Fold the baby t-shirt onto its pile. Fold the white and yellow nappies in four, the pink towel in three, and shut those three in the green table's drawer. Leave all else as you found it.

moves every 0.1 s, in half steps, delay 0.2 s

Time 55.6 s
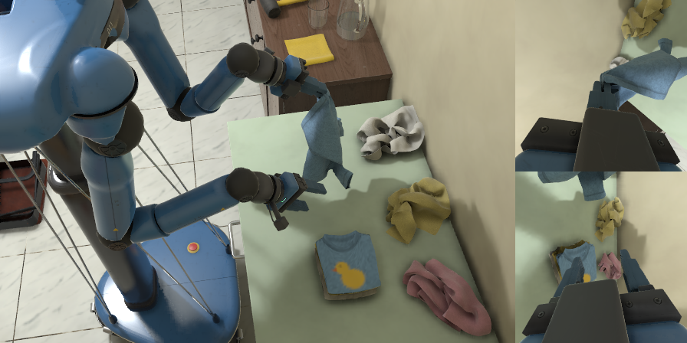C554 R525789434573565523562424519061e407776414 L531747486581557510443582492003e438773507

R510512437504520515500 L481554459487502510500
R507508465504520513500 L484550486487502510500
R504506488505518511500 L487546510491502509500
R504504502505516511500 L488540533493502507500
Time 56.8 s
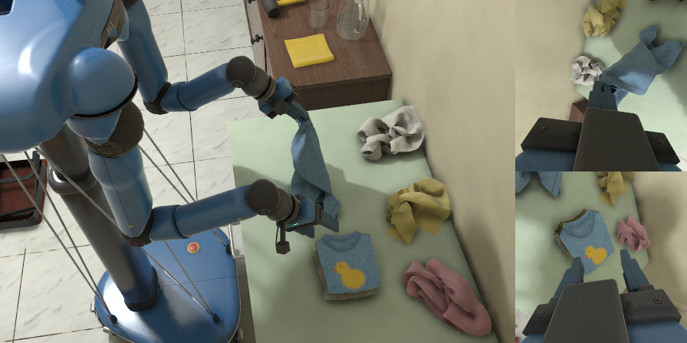C554 R530794418562578508578440485061e420778415 L522776494569573496428567479003e419778520

R507514505509514511496 L491554553491502511500
R509514505509514511500 L489556553491502511500
R509514507509516511497 L489556555491504511500
R509514507507516511500 L489558555490504513500
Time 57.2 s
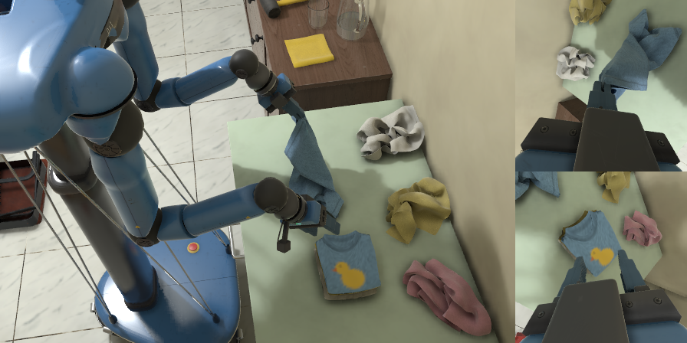C554 R532797419555583507581449471054e426778415 L519789507562578489422558475003e411778522

R509514507507514511500 L491558555492502513500
R509514507509516509500 L491558553494502511500
R507514505509516509500 L491556551494504511500
R507514505507516511500 L489558551494504513500
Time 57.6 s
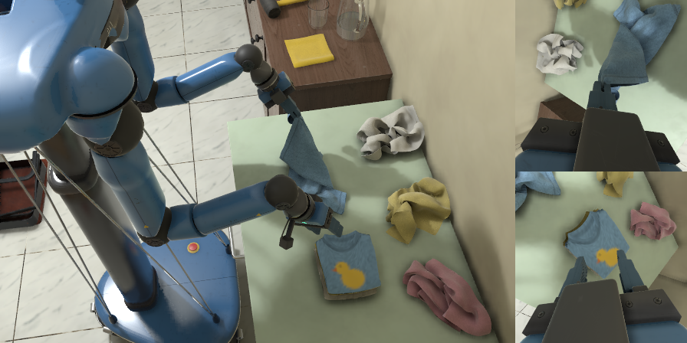C554 R534800420550586506580456460051e430778415 L517801518555582482417550474003e410778522

R509514505507516511500 L489558553496504516500
R509514507507516511500 L489560553496504516500
R509514507507516511500 L489560553496506516500
R509514507507516511500 L491560553496506516500
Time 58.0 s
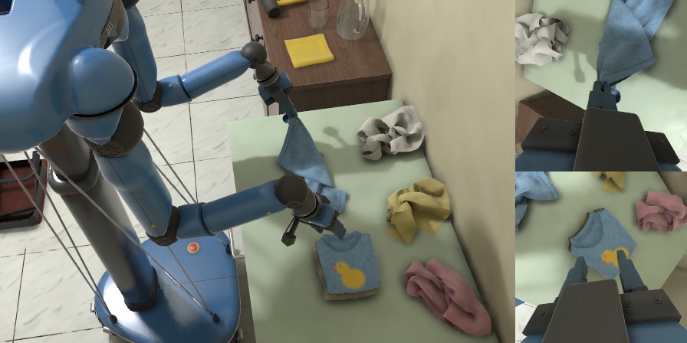C554 R536803422544590505578465447051e435778415 L515813530546586477412540475003e413778522

R509514507505516511500 L491558551498504516500
R507514505505516511500 L490556547498504514500
R507512505505516509500 L490550543498504514500
R507510505505518509500 L493544539498504512500
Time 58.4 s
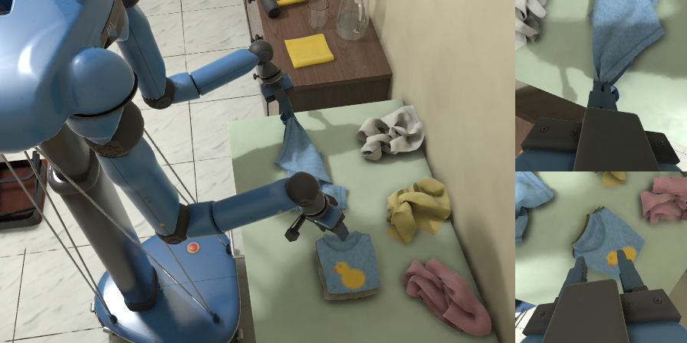C554 R538807423536593504572475435051e442777416 L513828542534590472407528478003e422778526

R506508503505516507500 L494536533499504510500
R502504500503510504500 L495520520499502506500
L497506506
R500500500
